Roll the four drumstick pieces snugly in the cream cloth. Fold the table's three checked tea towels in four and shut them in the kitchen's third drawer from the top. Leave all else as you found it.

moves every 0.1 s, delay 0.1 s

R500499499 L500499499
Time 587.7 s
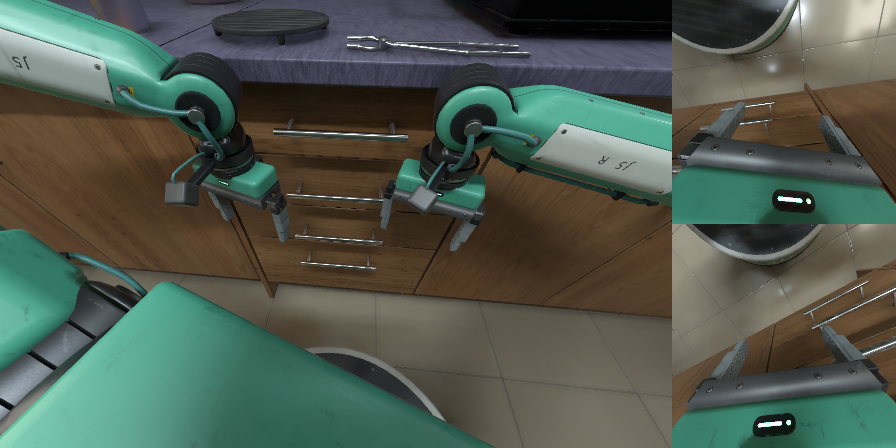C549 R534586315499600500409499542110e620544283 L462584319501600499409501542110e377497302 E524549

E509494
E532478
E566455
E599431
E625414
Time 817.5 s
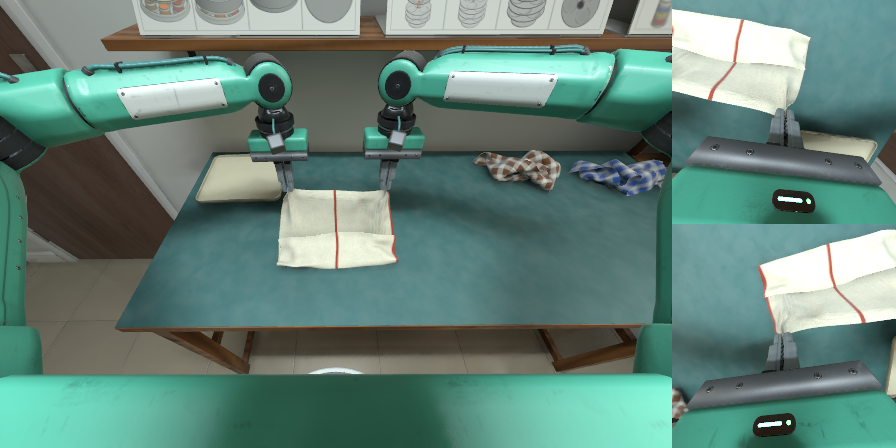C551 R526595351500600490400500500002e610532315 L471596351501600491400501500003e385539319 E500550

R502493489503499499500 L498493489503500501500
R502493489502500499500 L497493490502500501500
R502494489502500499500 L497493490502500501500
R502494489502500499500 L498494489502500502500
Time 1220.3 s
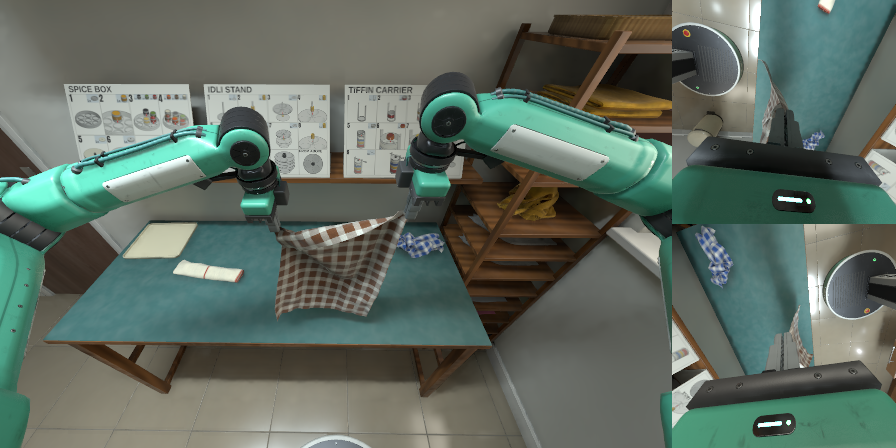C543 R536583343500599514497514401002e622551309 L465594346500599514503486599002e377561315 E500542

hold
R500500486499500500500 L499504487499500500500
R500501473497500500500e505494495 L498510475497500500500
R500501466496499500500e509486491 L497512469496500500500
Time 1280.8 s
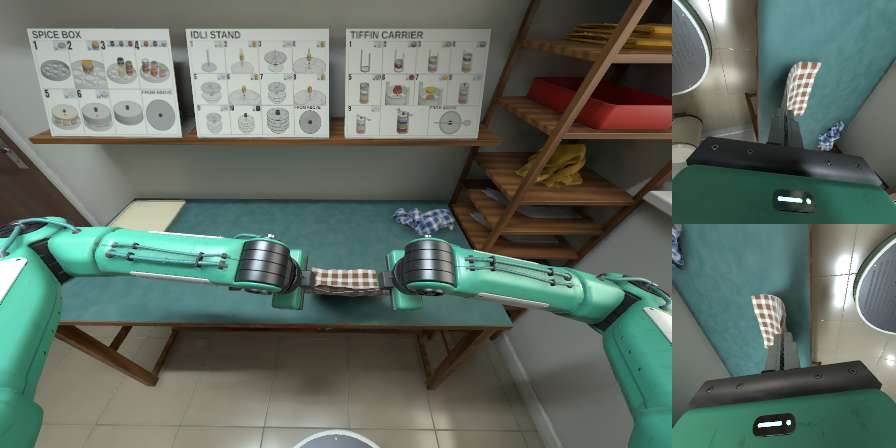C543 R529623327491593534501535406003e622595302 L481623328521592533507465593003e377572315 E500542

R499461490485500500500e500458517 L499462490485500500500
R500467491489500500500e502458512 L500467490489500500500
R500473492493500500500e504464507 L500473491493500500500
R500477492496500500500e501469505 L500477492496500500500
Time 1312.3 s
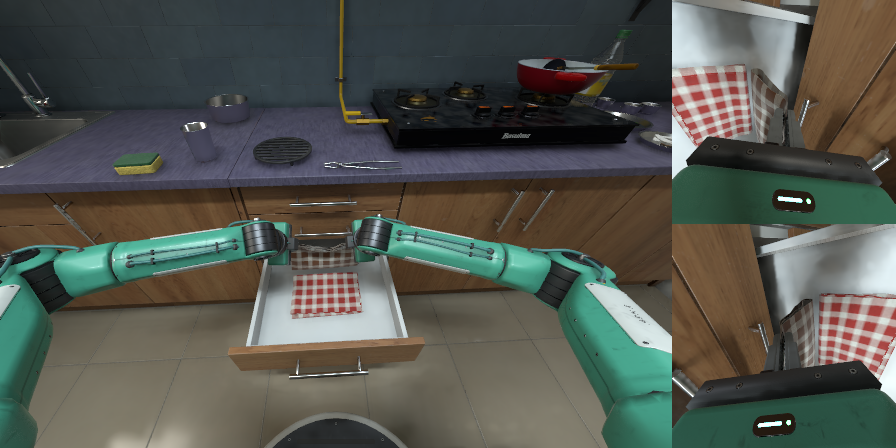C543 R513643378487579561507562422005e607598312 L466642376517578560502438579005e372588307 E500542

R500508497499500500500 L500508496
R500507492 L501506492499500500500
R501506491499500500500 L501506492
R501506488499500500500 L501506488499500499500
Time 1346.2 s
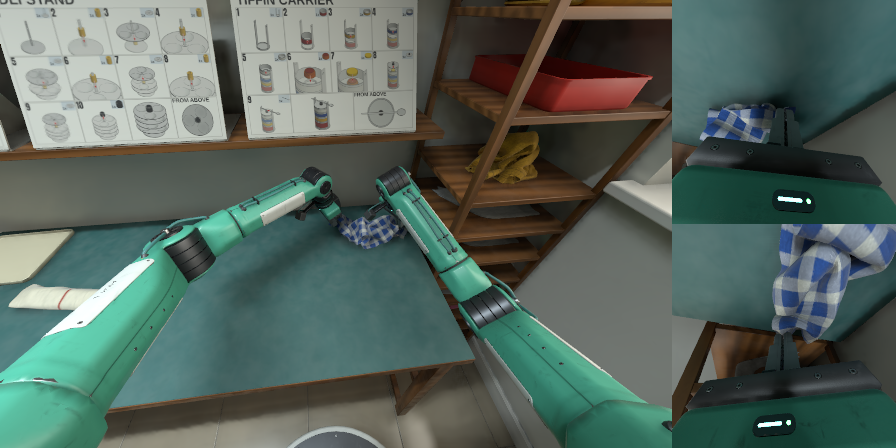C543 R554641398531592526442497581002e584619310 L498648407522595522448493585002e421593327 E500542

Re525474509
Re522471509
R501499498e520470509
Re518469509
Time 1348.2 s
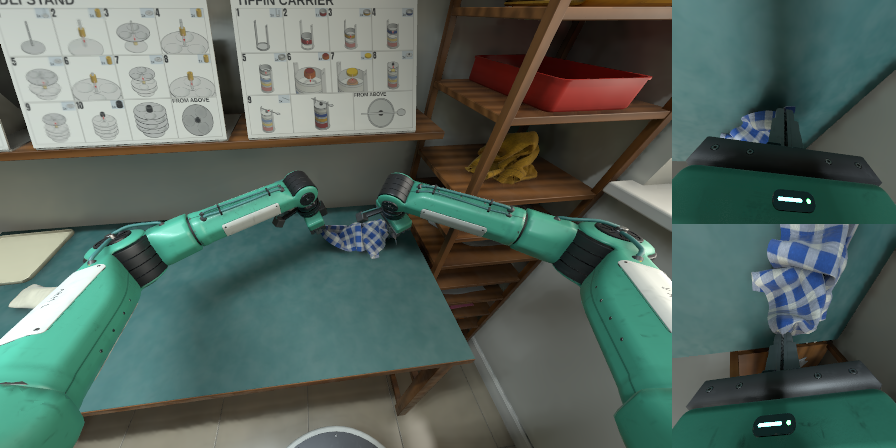C543 R541634384514591538459470586002e613583313 L483639388514595529464478591002e396591321 E500542

R483489480505505508500e503502497 L482486474503505505500e477490492
R482485478503504507500 L482483472502505504500
R481482476502504506500 L481479471501505504500
R481482475501504506500 L481480470501505504500
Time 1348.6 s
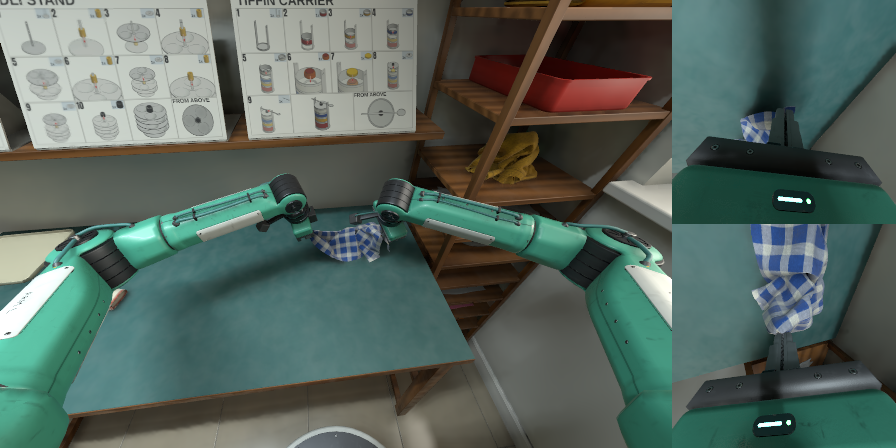C543 R534629376507590543470461587002e614583312 L475632377510594532473472592002e385587317 E500542

R481482476501505507500 L481479470501505504500
R482482476501505507500 L481479471501504503500
R482482475501504507500e496498503 L481479471501504503500
R481482475501504506500 L481480471502505504500
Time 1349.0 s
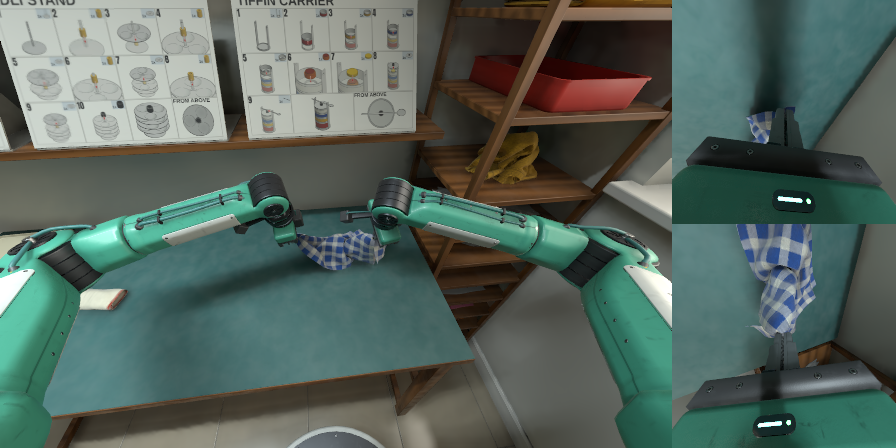C543 R526621366501589545480456588002e613584313 L467624365508594533480469593002e376582312 E500542

R481482475501504506500 L482480470502505504500
R481482475501504506500 L482479471501505504500
R486479478500503506500 L484477475500504504500
R491475483499502505500 L490473483498503503500
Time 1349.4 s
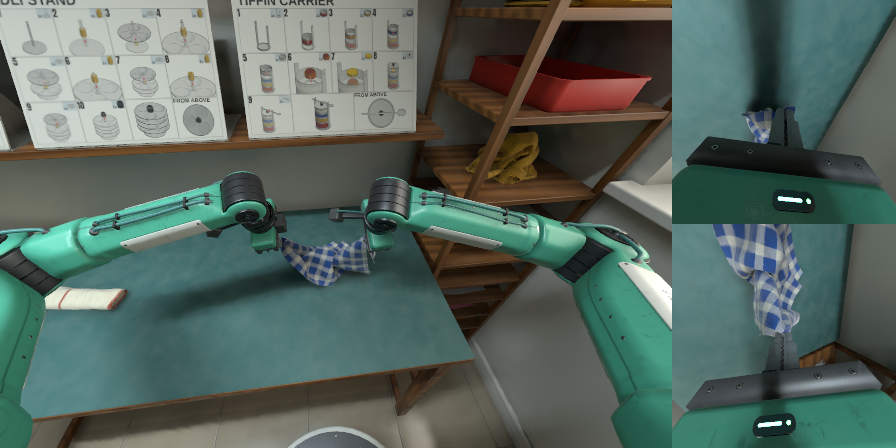C543 R518614356496589546489454588002e610583316 L459615353505593535489466593002e368577306 E500542

R495472487498501504500e498489504 L494470488497502503500e498481502
R496472487498501504500e499487504 L495470490497502503500
R497471487498501504500e502483503 L494470490498502503500
R496471486498501504500e501482503 L494470489497502503500
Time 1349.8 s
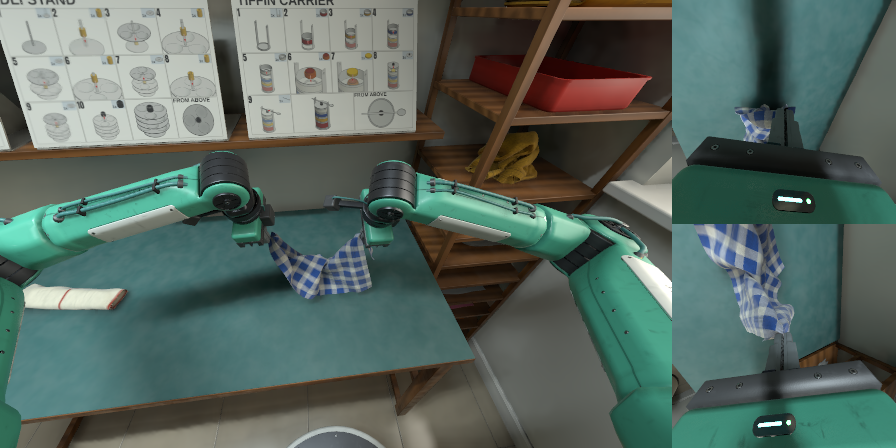C543 R515602350491589544493455589002e609577317 L456603348502595532494469595002e367569307 E500542

R496471486498501504500e500484503 L494469489497502503500
R496472486498501504500 L495470489497502502500e500482501
R497479490498501503500 L496477492498502502500e499483500
R499489495 Le500491501
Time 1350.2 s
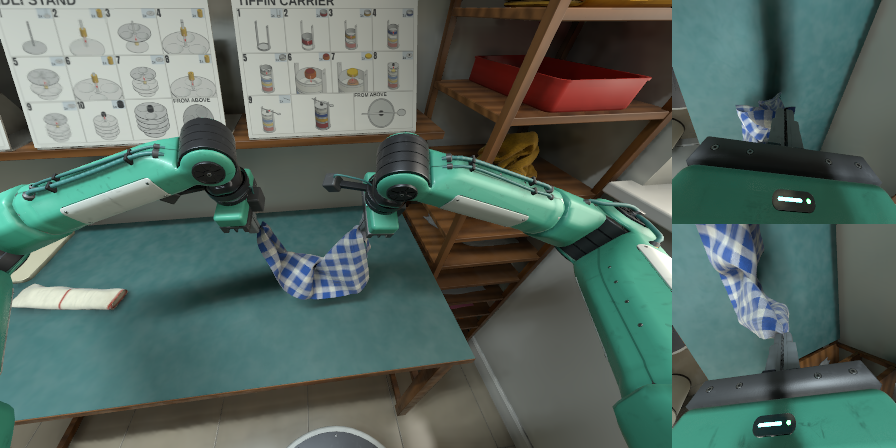C543 R514591345486590542497457590002e608571318 L453591344500596528497472596002e367562307 E500542

R500497499500500501500
hold
L501499499
hold
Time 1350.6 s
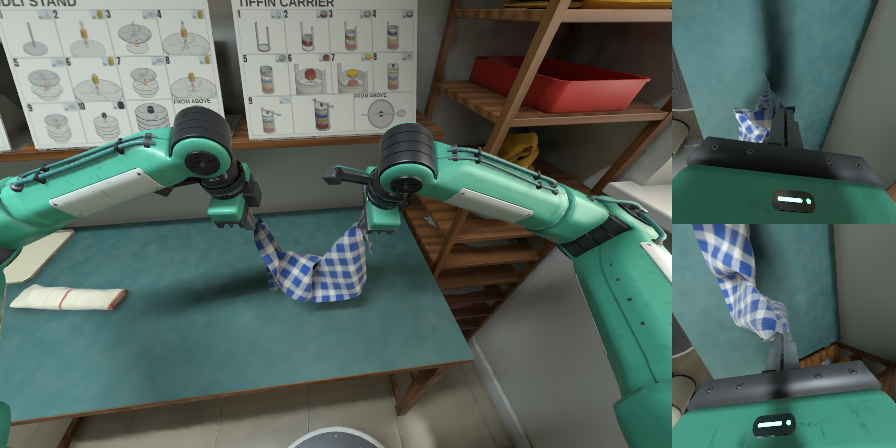C543 R513590345485590541498458591002e608572318 L453590344499596527498473596002e367562307 E500542

hold
L501499498
hold
L501499499
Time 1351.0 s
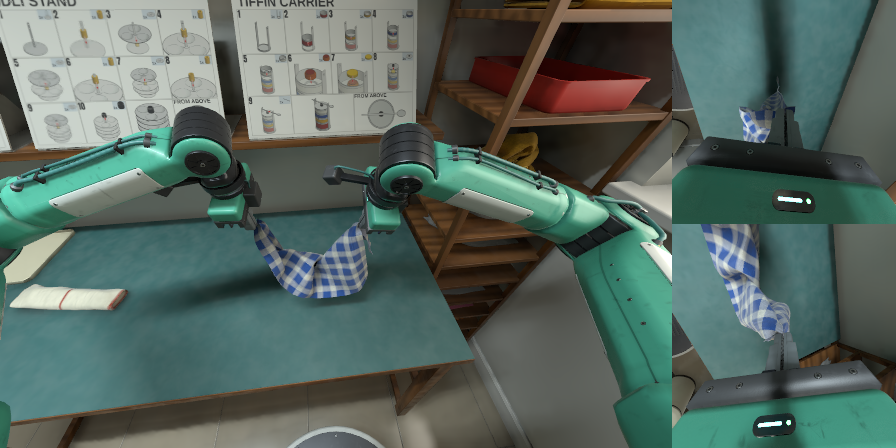C543 R513590345485590541498458591002e608572318 L453590344499596528498472596002e367562307 E500542

hold
hold
hold
hold
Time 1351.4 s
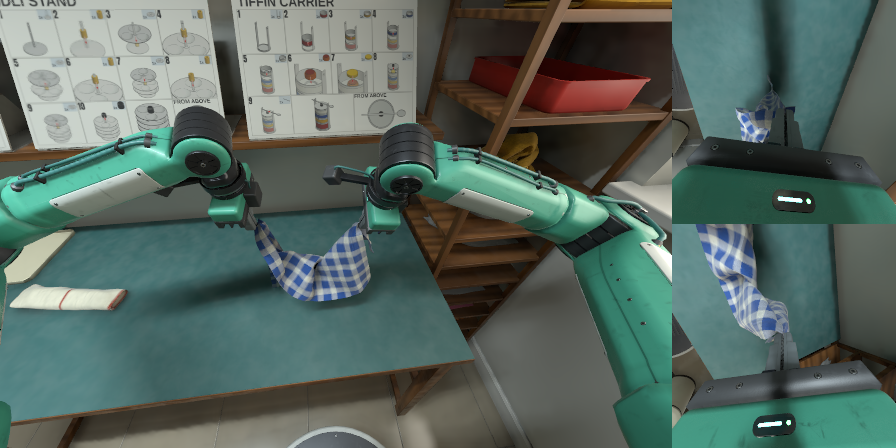C543 R513590345485590541498458591002e608572318 L453590344499596528498472596002e367562307 E500542

hold
hold
hold
hold
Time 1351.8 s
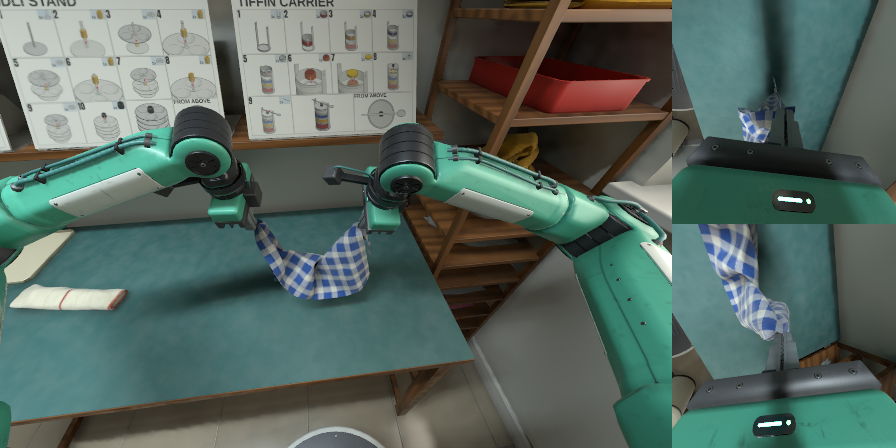C543 R513590345485590541498458591002e608572318 L453590344499596528498472596002e367562307 E500542

hold
hold
hold
hold
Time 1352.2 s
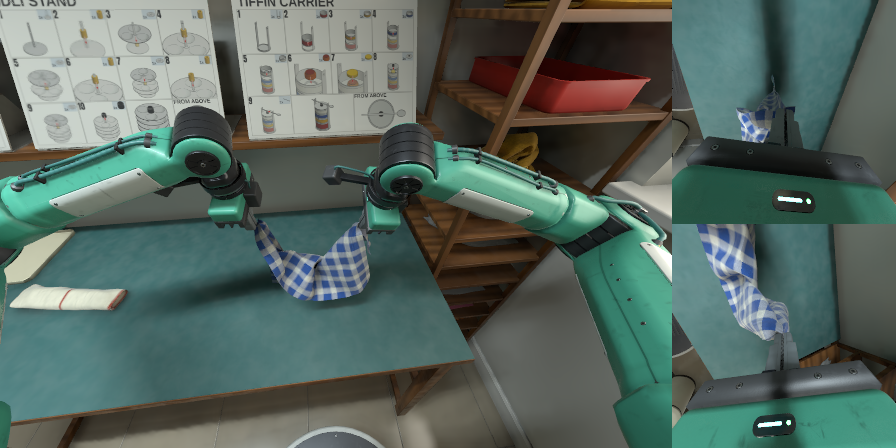C543 R513590345485590541498458591002e608572318 L453590344499596528498472596002e367562307 E500542

hold
hold
hold
hold
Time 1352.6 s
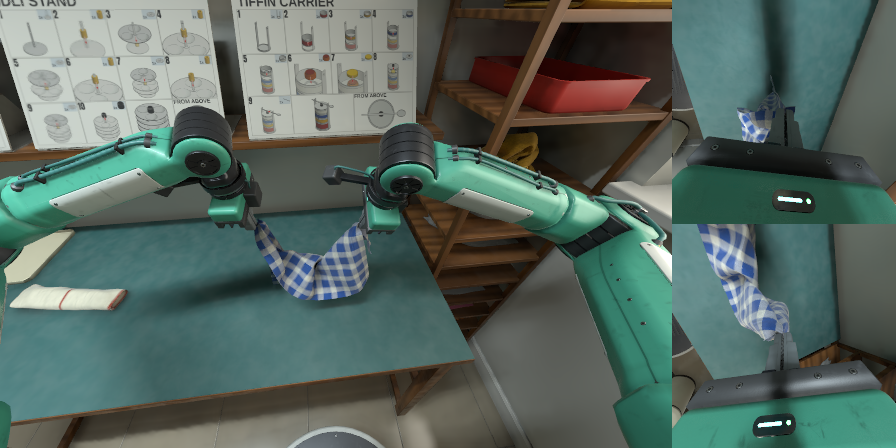C543 R513590345485590541498458591002e608572318 L453590344499596528498472596002e367562307 E500542

hold
hold
hold
hold
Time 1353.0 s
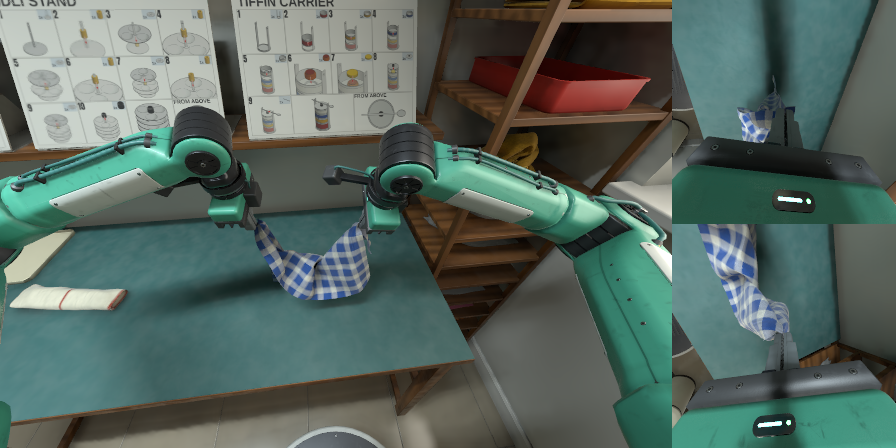C543 R513590345485590541498458591002e608572318 L453590344499596528498472596002e367562307 E500542

hold
hold
hold
R506499498500494498500 L494499499500500499500
R512499497501487495500 L488499499499501497500
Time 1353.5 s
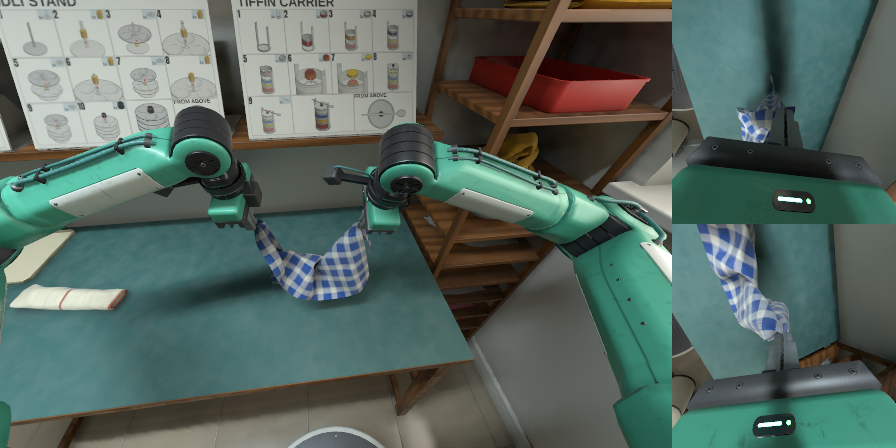C543 R514590345485590541494458591002e609572318 L452590344499596528498472596002e366562306 E500542

R515499497501484494500 L484499498499502497500
R514499497500484494500 L484499498499502497500
R514499498500484494500 L485499499499501497500
R514499499500484494500 L485499500498501497500
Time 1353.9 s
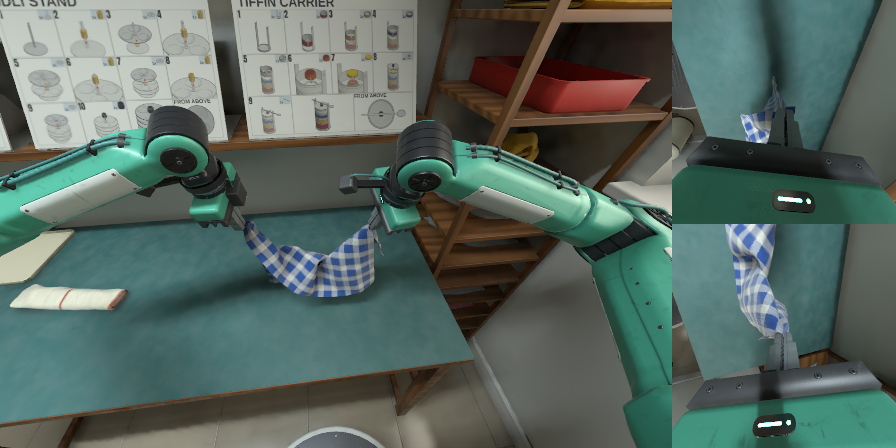C543 R520590344484591538470459586002e616571314 L446590344505597526499474597002e359564299 E500542

R515499498500485495500 L485499499498502497500
R515499498500485495500 L484499499499502497500
R514500497500484494500 L484499499499502497500
R514499497500484494500 L484499499499501497500
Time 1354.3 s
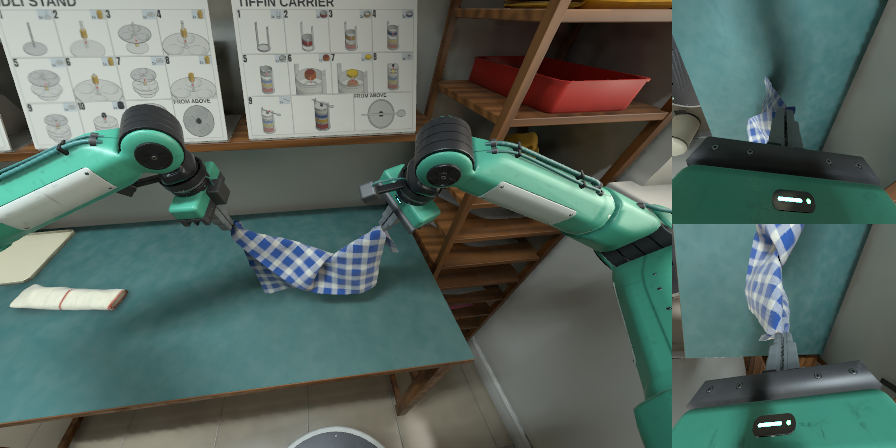C543 R526590344483593534448462576002e621570310 L439590344510597523500477597002e354565292 E500542

R514499498500484494500 L484499499498501497500
R514499498501485495500 L486499499498502498500
R509499498501491497500 L492499499
L497499499500500499500
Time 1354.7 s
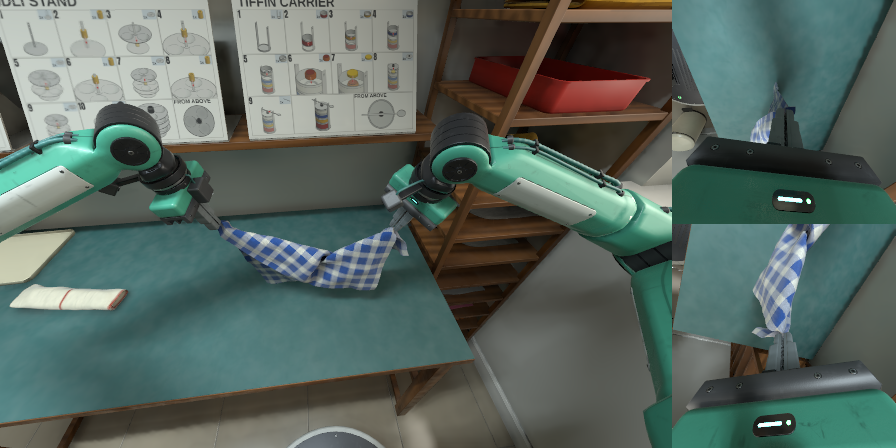C543 R531590343483593531431466564002e626570307 L433590344513597520501479598002e350565287 E500542

L500499499
hold
hold
hold
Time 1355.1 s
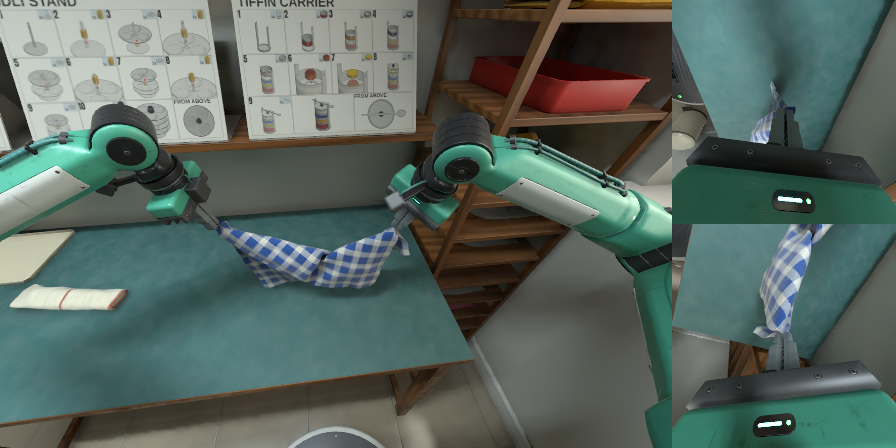C543 R531590343483593531431466564002e626570307 L433590344514597521501479598002e350565286 E500542

hold
R500497499 L501496499e499495500
R500490499e500489500 L501490499e500488501
R501481499e500480500 L500481499e501482501
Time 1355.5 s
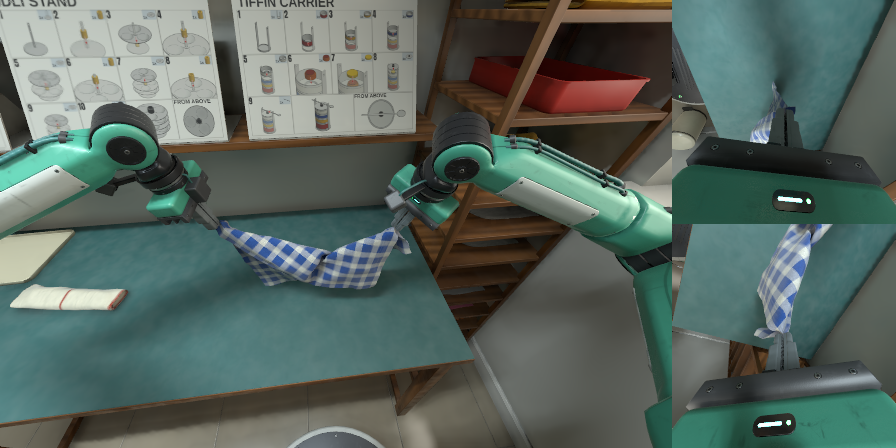C543 R531590343483593531431466564002e626569307 L433590344514597521501479598002e350564286 E500542

R501474498e500476500 L500474498e501478502
R501472498e499476501 L500471498e501476502
R500475499e499478501 L501475499e502478503
R500478499e499479501 L501478499e502480502
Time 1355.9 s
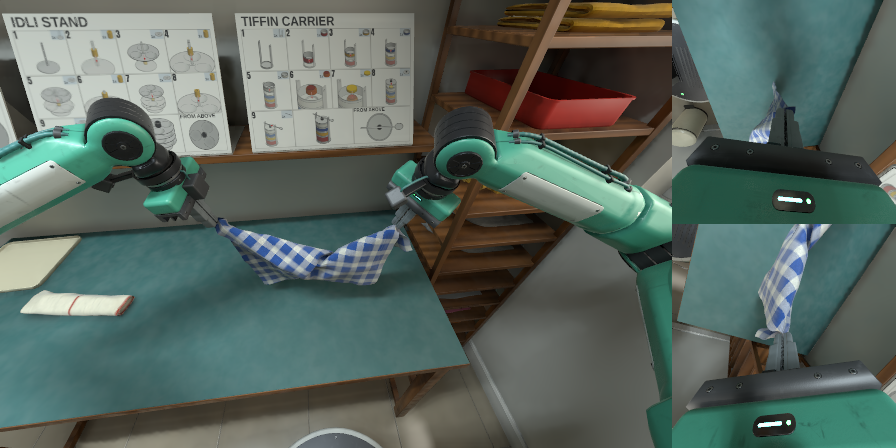C543 R531588343483593531431466564002e626568307 L433588344514597521501479598002e350564287 E500542

R500481499e499482500 L501481499e501482501
R501488499e500486499 L500487499e500485500
hold
hold
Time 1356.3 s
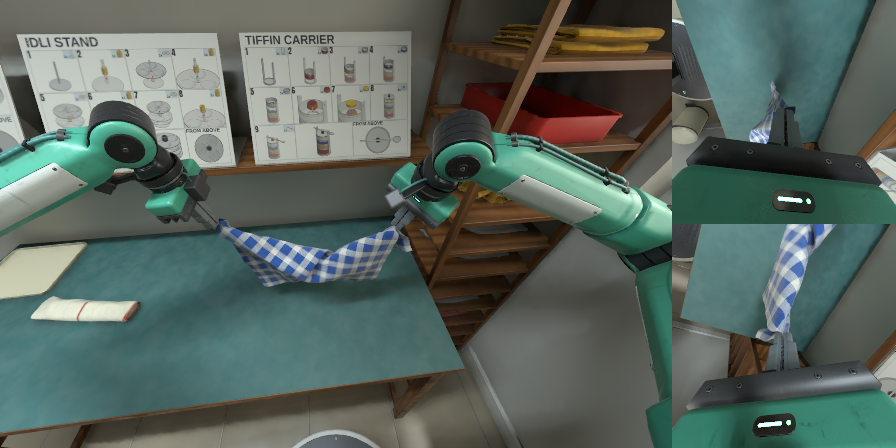C543 R531590343483593531431466564002e626569307 L433590344514597521501479598002e350565286 E500542

hold
hold
hold
hold
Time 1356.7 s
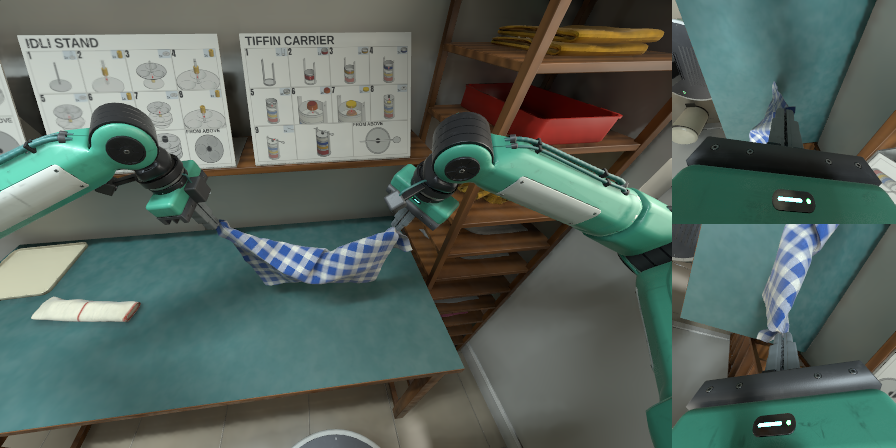C543 R531590343483594531431466564002e626569306 L433590344514597521501479598002e350564286 E500542

B496503502
B487509506
B475517511
B463525516
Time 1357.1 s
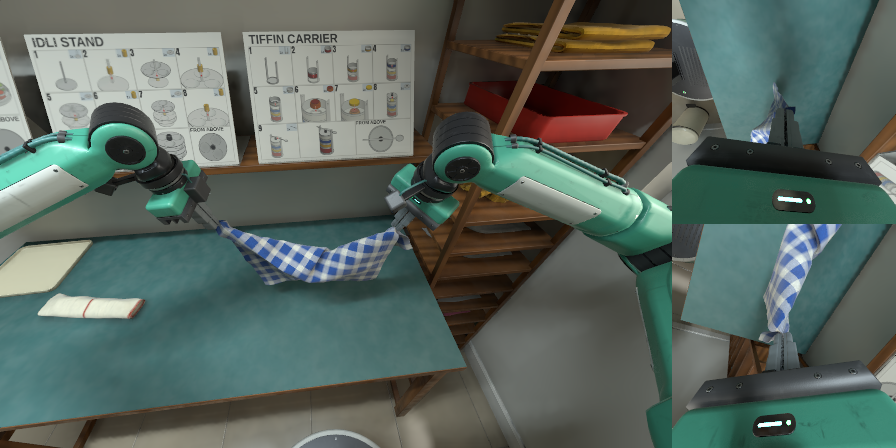C543 R531590342483594531431466564002e626569306 L433590343514597520501480598002e350564287 E500542

B455531520
B450534522
B450534523
B452532522
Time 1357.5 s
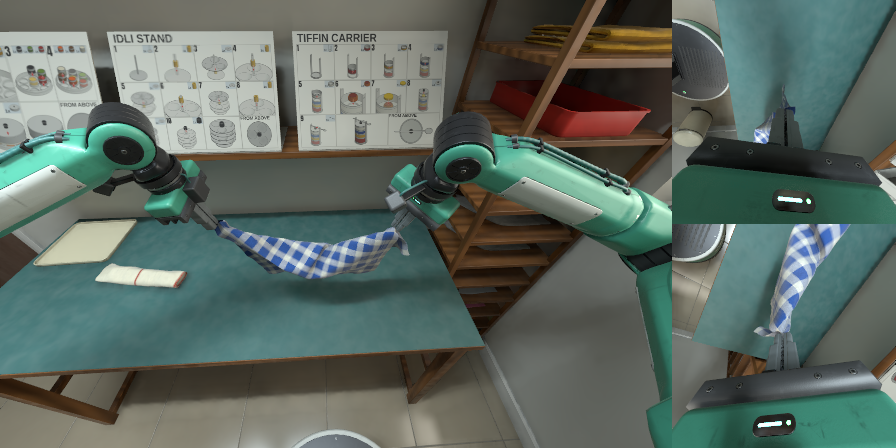C543 R531590343483593531431466564002e626569307 L433590344514597521501479598002e350564286 E500542

B458528520
B466523516
L503499500 B476516511
B488508505
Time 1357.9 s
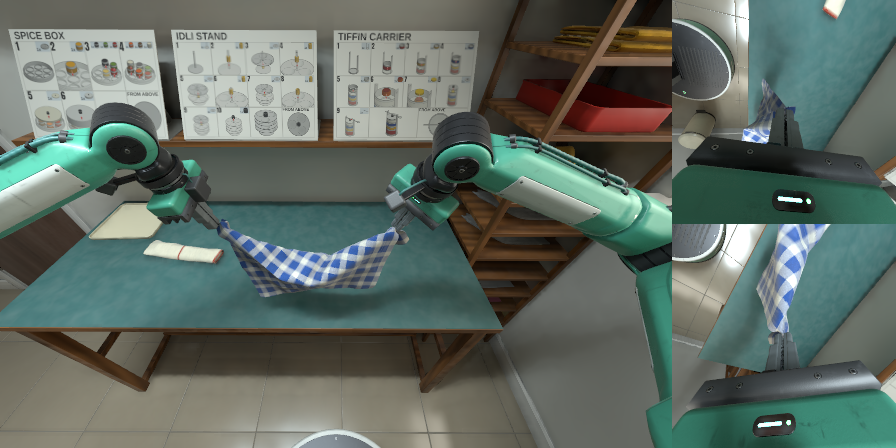C543 R532590344483593532431466564002e627569308 L433590345514597521501479598002e351565288 E500542

hold
hold
hold
R498497496500499500500
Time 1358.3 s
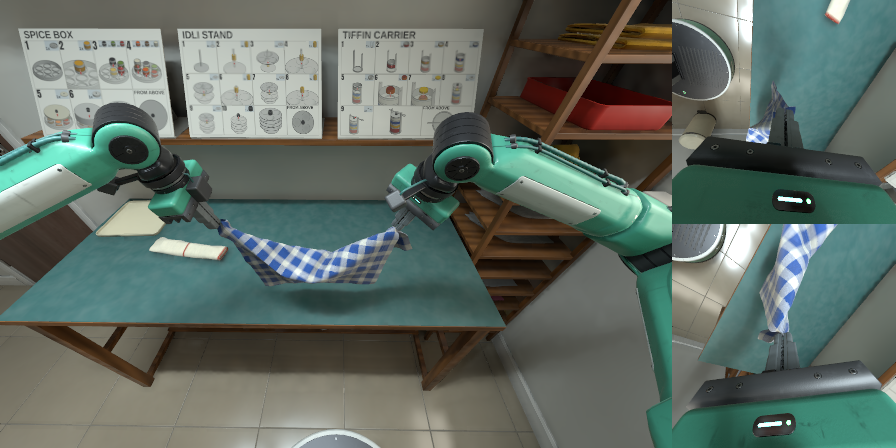C543 R531590343483594531431466564002e625569306 L433590344514597520501479598002e349564286 E500542

hold
hold
hold
hold
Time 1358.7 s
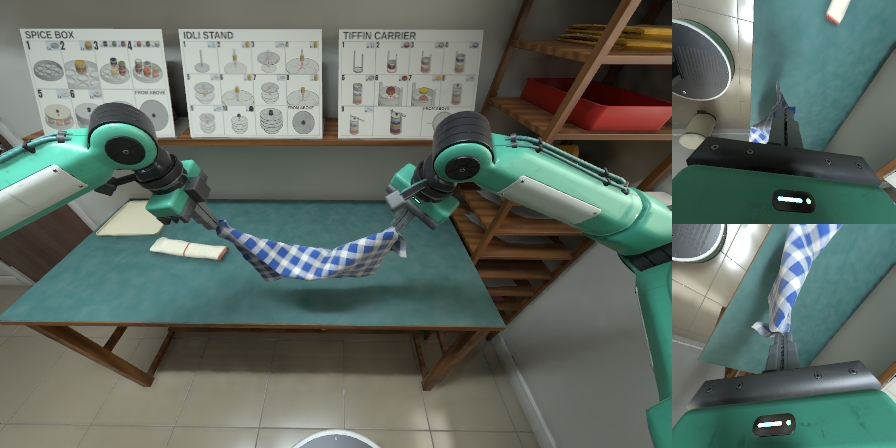C543 R531590343483594531431466564002e626569307 L433590344514597521501479598002e350564286 E500542

hold
hold
hold
hold
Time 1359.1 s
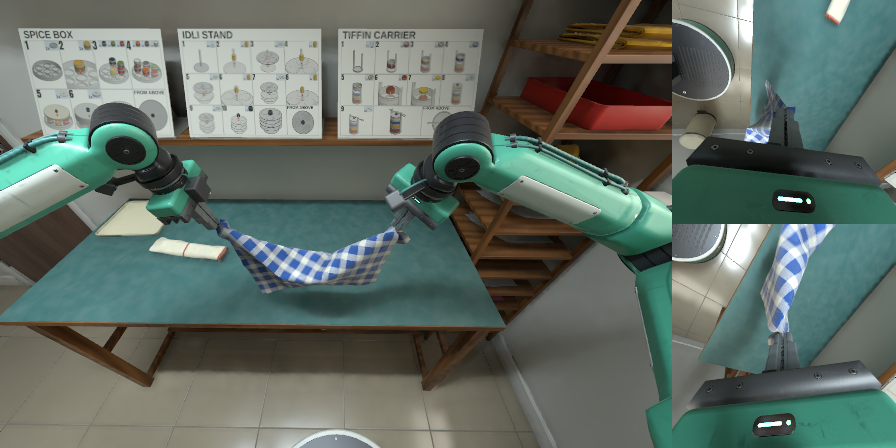C543 R531590343483594531431466564002e626569306 L433590344514597521501479598002e350564286 E500542

hold
hold
hold
hold
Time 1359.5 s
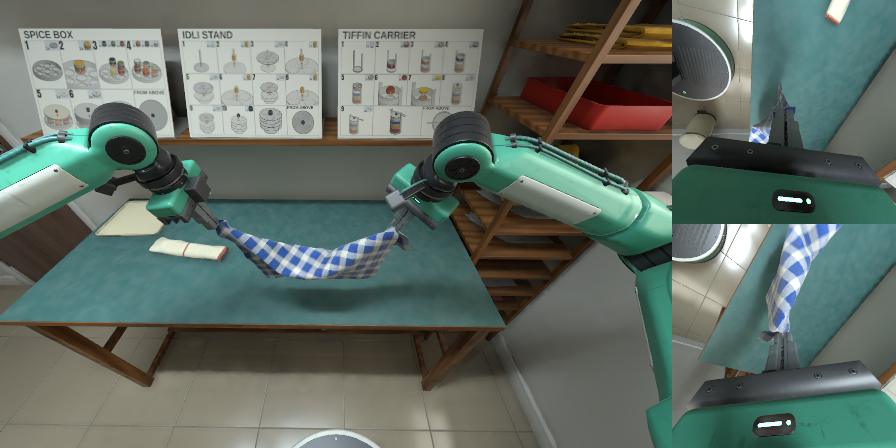C543 R531590343483594531431466564002e626569306 L433590344514597521501479598002e350564286 E500542

hold
hold
hold
hold
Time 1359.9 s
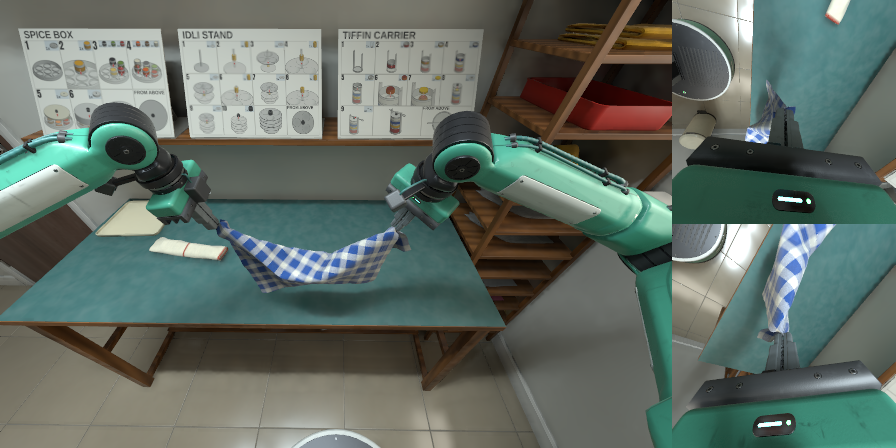C543 R531590343483594531431466564002e626569306 L433590344514597521501479598002e350564286 E500542

hold
hold
hold
hold
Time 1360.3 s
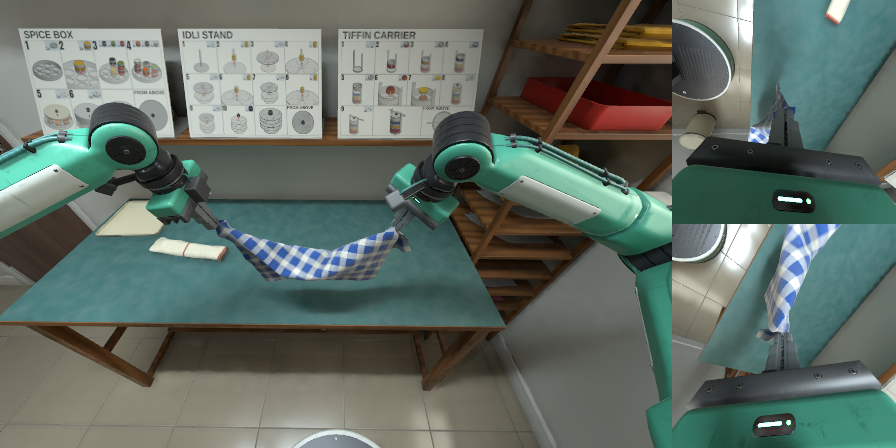C543 R531590343483594531431466564002e626569306 L433590344514597521501479598002e350564286 E500542

hold
hold
hold
hold
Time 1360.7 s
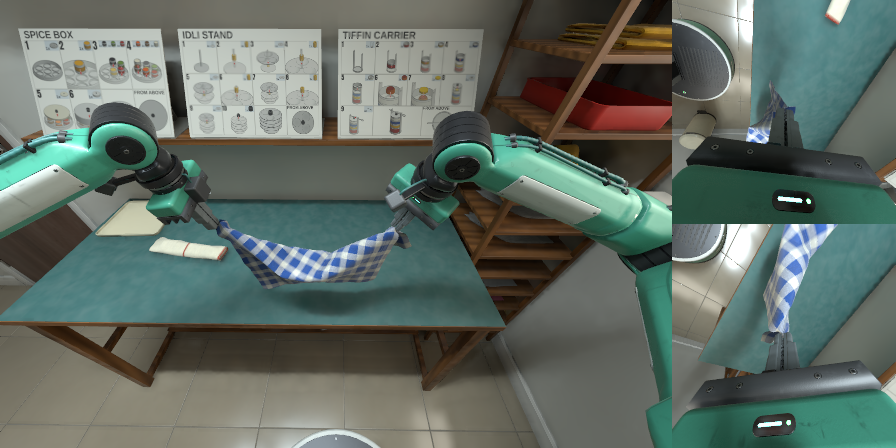C543 R531590343483594531431466564002e626569306 L433590344514597521501479598002e350564286 E500542

hold
hold
hold
hold
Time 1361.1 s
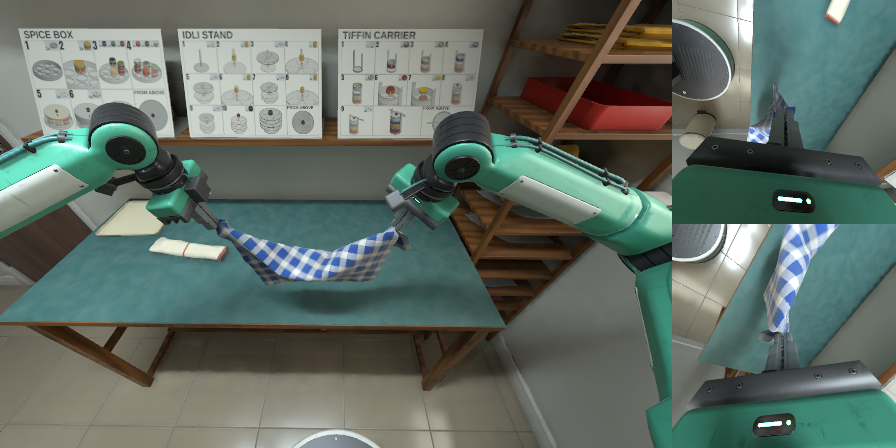C543 R531590343483594531431466564002e626569306 L433590344514597521501479598002e350564286 E500542

hold
hold
hold
hold
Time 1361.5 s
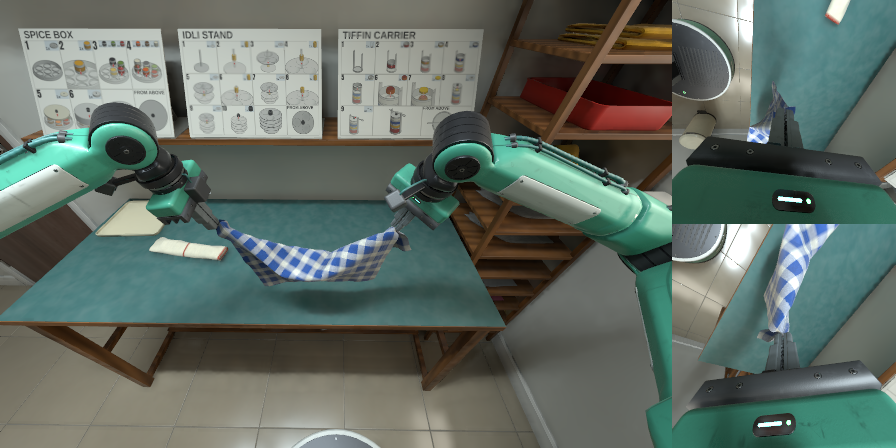C543 R531590343483594531431466564002e626569306 L433590344514597521501479598002e350564286 E500542

hold
hold
hold
hold
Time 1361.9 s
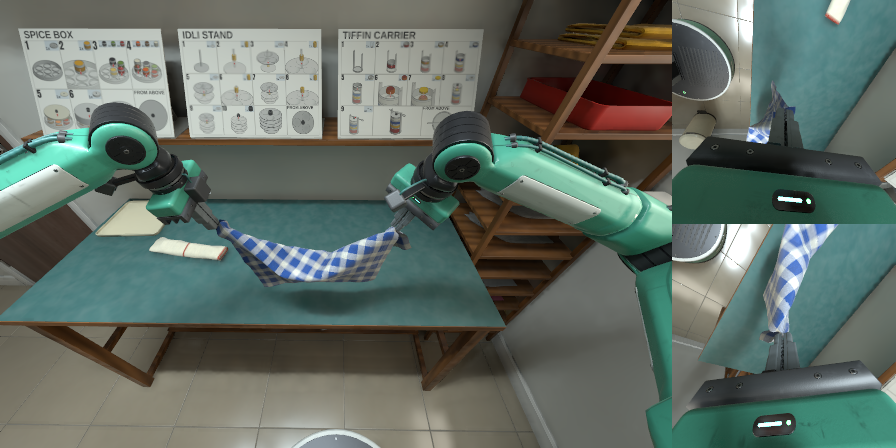C543 R531590343483594531431466564002e626569306 L433590344514597521501479598002e350564286 E500542

hold
hold
hold
hold
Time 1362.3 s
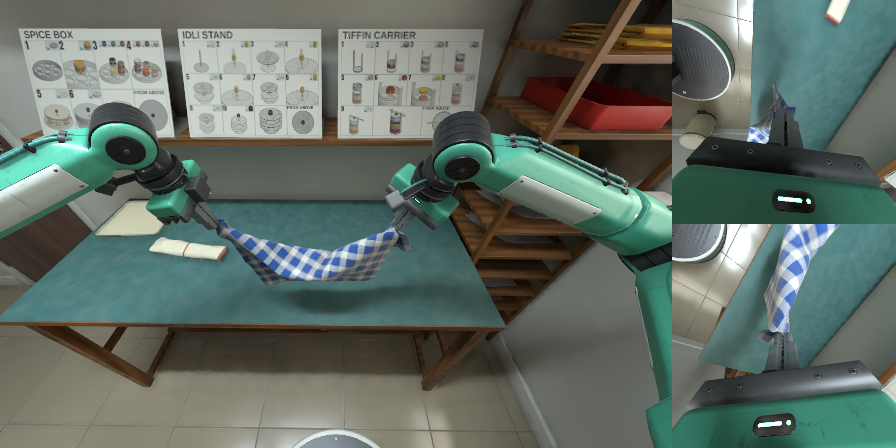C543 R531590343483594531431466564002e626569306 L433590344514597521501479598002e350564286 E500542

hold
hold
hold
hold
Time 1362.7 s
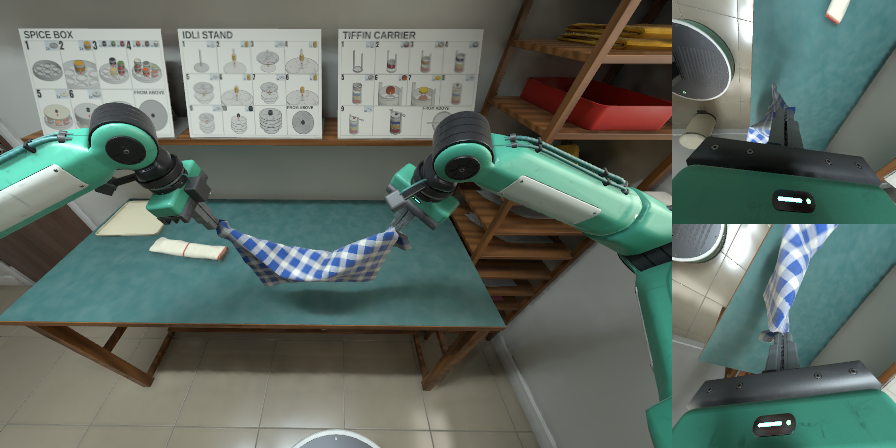C543 R531590343483594531431466564002e626569306 L433590344514597521501479598002e350564286 E500542

hold
R502499497500499500500 L501500498
R507496490499493499500 L505503491498500501500
R514494483498487499500 L509505483497500501500
R518492479498485499500 L512507479496500501500
R519492477497484499500 L512507479495500501500
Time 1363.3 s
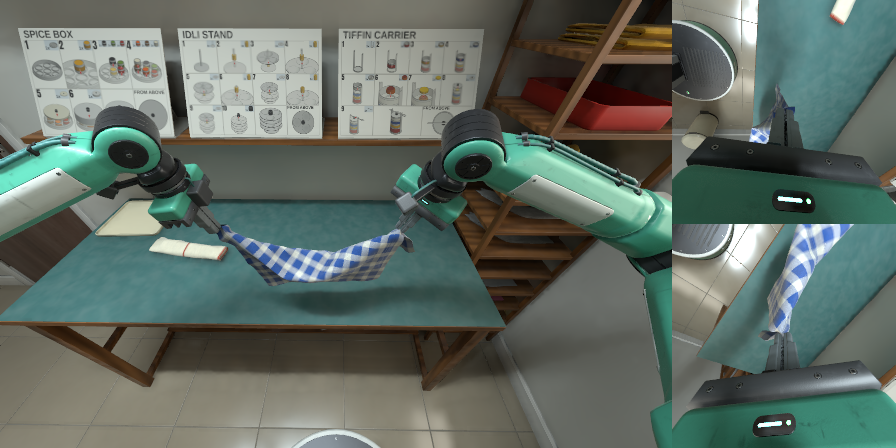C543 R535588339480594527423468555002e631569301 L435592340513597518501482598002e350565287 E500542

R517492477497484498500 L512508479495500502500
R517493478497484498500 L511508480495500502500
R517493479497484498500 L511508480495500501500
R518493478497484499500 L511507480496500501500
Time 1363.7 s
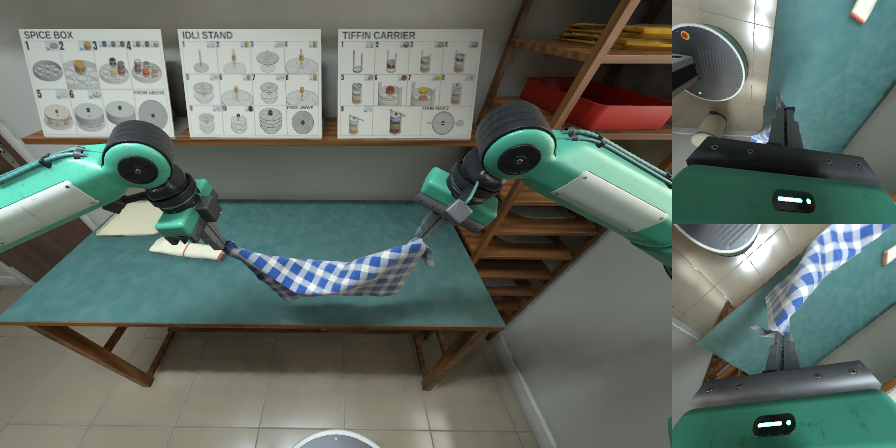C543 R542585329477596518412472537002e637568294 L440595332511599511501489599002e352566290 E500542

R517492478497484499500 L511507479496500501500
R516492479498484499500 L511509481496500501500
R511493486499487499500 L510516488497500502500
R506494494500491500500 L508523495499500502500
